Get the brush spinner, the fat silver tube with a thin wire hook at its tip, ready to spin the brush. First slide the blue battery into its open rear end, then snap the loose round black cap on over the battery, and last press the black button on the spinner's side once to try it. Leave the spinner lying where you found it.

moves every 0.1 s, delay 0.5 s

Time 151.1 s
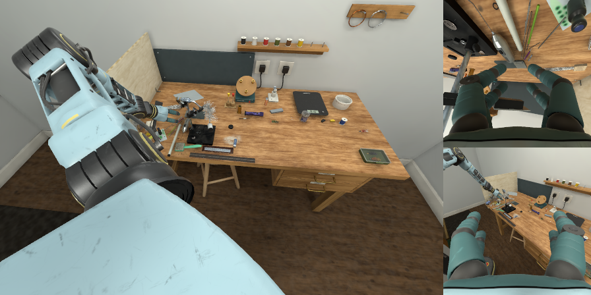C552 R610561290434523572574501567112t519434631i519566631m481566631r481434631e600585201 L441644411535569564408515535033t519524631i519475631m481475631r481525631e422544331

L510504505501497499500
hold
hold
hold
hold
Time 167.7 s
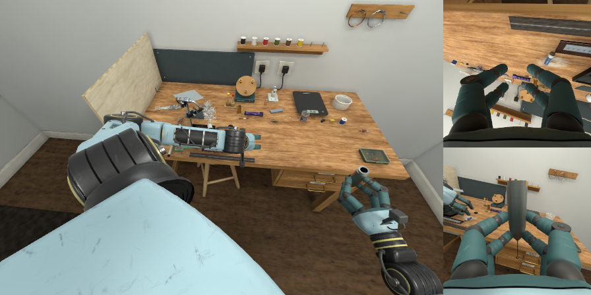C552 R591614308487496599594467511021t519482630i519518630m481514630r481486630e601584183 L525642368529573562404520521029t518523632i519477631m481477631r481523631e434586329

R498500499500499498500
hold
hold
L499503503t500497499i500503500m500503500r500497500
Rm501468480 L498508508500500501500t500494498i500505499m500506498r500494498
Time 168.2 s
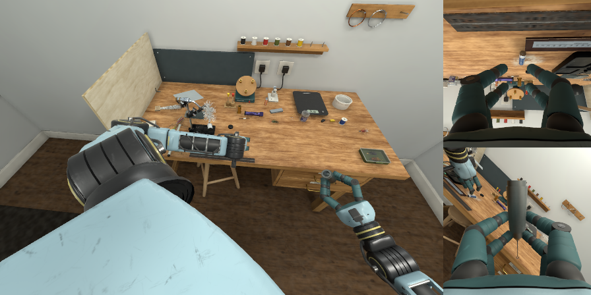C552 R584619312473498596572433518021t519482630i519518630m481514630r481486630e601584191 L517648374512571569401501516029t518523632i519477631m481477631r481523631e437589328

L497514515t500498500i500502501m500502500r500497500
L497517519501500501500t500495499i500506499m500507498r500493498
L497516517t500501501i500499501m500499501r500501501
L498513511
L499510506
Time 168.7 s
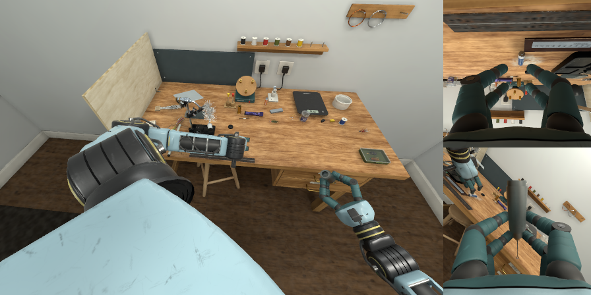C552 R584619312473498596572433519021t519482630i519518630m481514630r481486630e602584191 L516650375511571569401501515025t518520631i519479630m481479631r481521631e437590328

L499508503
L499506502
L500505501
L500503500
hold
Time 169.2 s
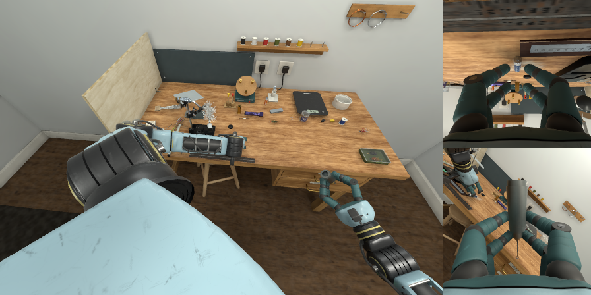C552 R584619312473498596572433519021t519482630i519518630m481514630r481486630e602584191 L516656381510571570401499515023t518519631i519480631m481481631r481519631e439592327

hold
hold
Lt500494500i500505500m500505500r500495500
hold
Lt500494500i500506500m500505500r500495500
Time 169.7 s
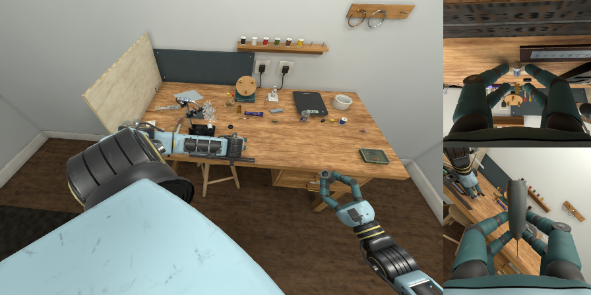C552 R584619312473498596572433519021t519482630i519518630m481514630r481486630e602584191 L516658382511571570401500515023t518520631i519480631m481480631r481520631e440593327

Lt500494500i500506500m500505500r500495500
Rt499520492i501466480m501468480r501531481 Lt500494500i500506500m500505500r500495500
Lt500494500i500506500m500505500r500495500
Lt500500499i500501499m500505500r500495500
Lm500505500r500495500
Lm500505500r500495500
Lt500498499i500503499m500501499r500499499
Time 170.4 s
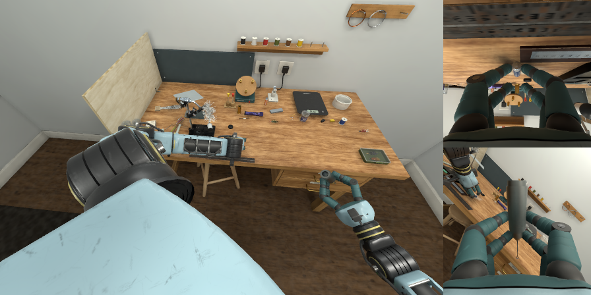C552 R584619312473498596572433519021t519482630i519518630m481514630r481486630e602584191 L516658382511571570401500515010t518512632i519485632m481486631r481514631e440593327

Lt500489496i500516494m500512493r500488493
Lt500481491i500528486m500524485r500476485
Lt500476487i500536478m500531478r500469478
Lt500482491i500528485m500523486r500477486
Lt500489495i500519491m500514492r500486492
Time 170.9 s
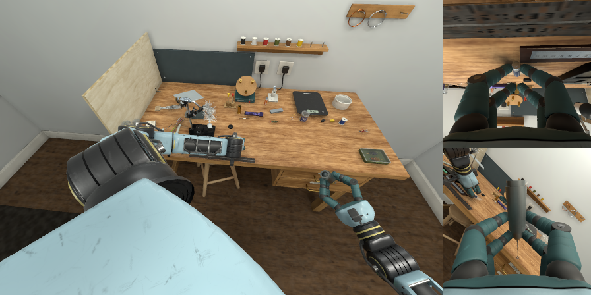C552 R584619312473498596572433519021t518481630i519518630m481514630r481486630e602584191 L516658382511571570401500515010t518512631i519485631m481493631r481507631e440593327

Lt500490496i500517493m500513494r500487494
hold
Li500517492
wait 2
L500494499
L500488499
L501478497499500500500
L503470493497501499500
L511460480490505495500
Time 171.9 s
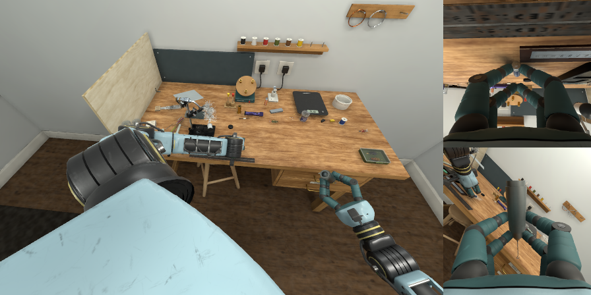C552 R584619312473498596572433519021t518481630i519518630m481514630r481486630e602584191 L516658382511571570401500515006t518510631i519487631m481494630r481505630e440593327

L520454466481509492500t500487494i500521490m500517491r500483491
L528451454475512489500t500485493i500524488m500520488r500480488
L532450448472513488500t500483491i500527485m500523485r500477485
L533450446471514488500t500481490i500530482m500526483r500474483
L533451446470513488500t500479488i500533479m500528480r500472480
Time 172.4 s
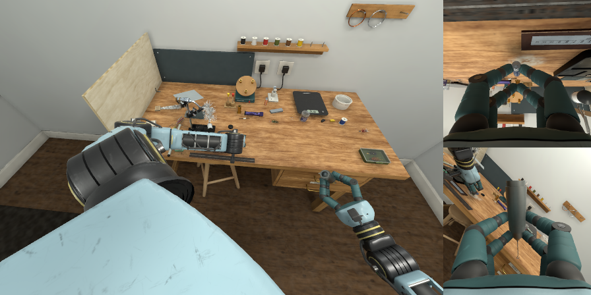C552 R584619312473498596572433519021t518481630i519518630m481514630r481486630e602584191 L517649380513573567401502517006t518510631i519487631m481494630r481505630e437588329

L533451445470513489500t500478488i500534478m500529479r500471479
L534452445470513490500
L534452445470512491500
L534452444470512492500
L534452444471511494500
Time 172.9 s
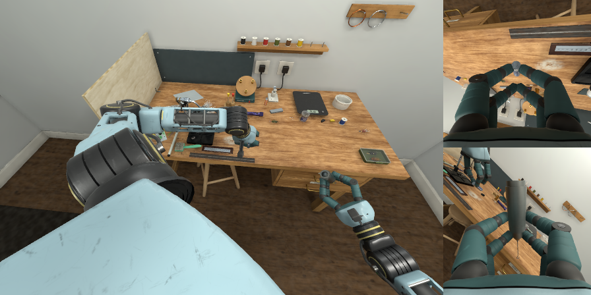C552 R584619312473498596572433519021t518481630i519518630m481514630r481486630e602584191 L530630359534588532408526528005t518509630i519488631m481495630r481505630e435578334

L534453444471511495500
L534454443471511496500
L534456445471511496500
L535467453475510497500
L535481464480507497500
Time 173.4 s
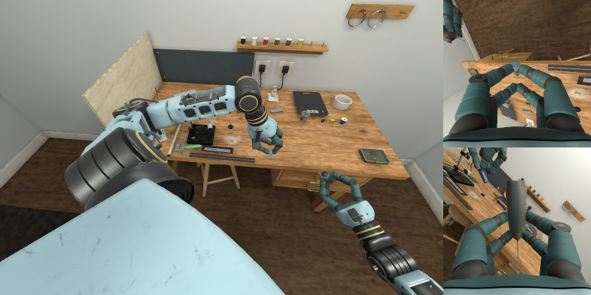C552 R584619312473498596572433519021t518481630i519518630m481514630r481486630e602584191 L544610336547587487416548526005t518509630i519488631m481495630r481505630e445583336

L529497479487504498500
L521506491
L511508498498501499500
Lt501484492i499528484m500523486r500477486
Lt501490496i499519491m500514492r500486492
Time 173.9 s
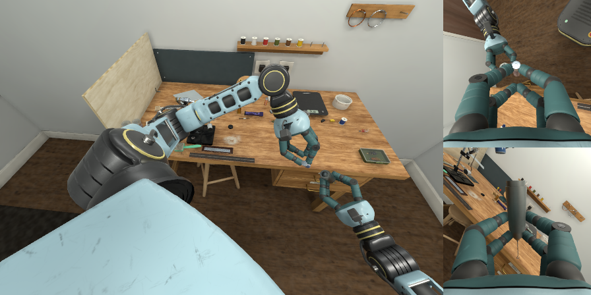C552 R584619312473498596572433519021t518481630i519518630m481514630r481486630e601584191 L559595315546574450422560517005t518509630i519488631m481495630r481505630e466590336

Lt500491496i499517492m500513493r500487493
Li499517492
Lt500490496i499517492
L500500499
L502502500500500499500
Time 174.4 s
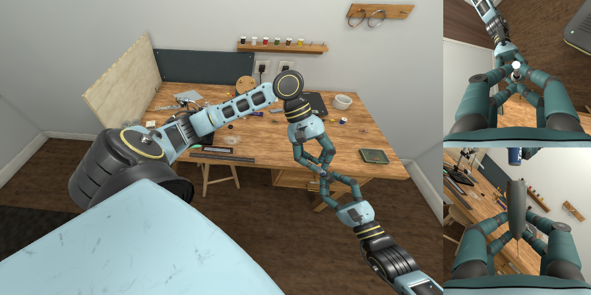C552 R584619312473498596572433519021t518481630i519518630m481514630r481486630e601584191 L564597312546570445423562515005t519509630i519487631m481495630r481505630e471592335

L503503500
L503504500500500498500
L503504500
L503504500
L503504500
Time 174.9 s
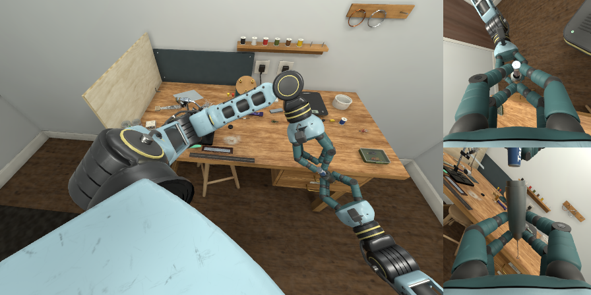C552 R584619312473498596572433519021t518481630i519518630m481514630r481486630e601584191 L565597313546570445423562515006t519510631i519487631m481494630r481505630e471592335

L503504500
L503504500
L503504500
L503504500
L503504501
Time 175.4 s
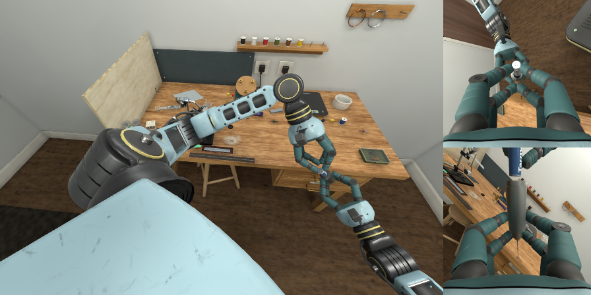C552 R584619312473498596572433519021t518481630i519518630m481514630r481486630e601584191 L566599313547569445424563515006t519510631i519487631m481494630r481505630e471593334

L504504501
L504504500
L504505500t500487494i500521490m500517491r500484491
R499499499t501521492i500468482m500468479 L498499498t500485493i500524488m500520489r500480489
L497497498
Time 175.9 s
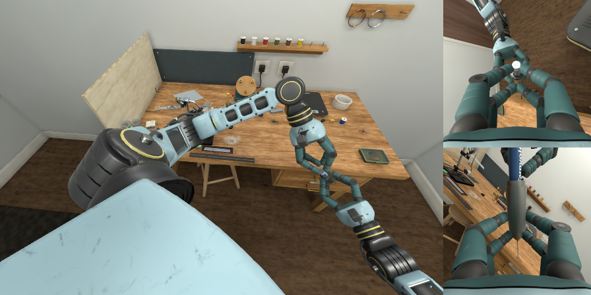C552 R584619312473498596572433519021t518481630i519518630m481514630r481486630e601584191 L568601313547569445424564515006t519510631i519488631m481494630r481505630e472593334

Lr500480488
hold
hold
hold
L499500498503498499500t499490496i500517492m500513493r500487493
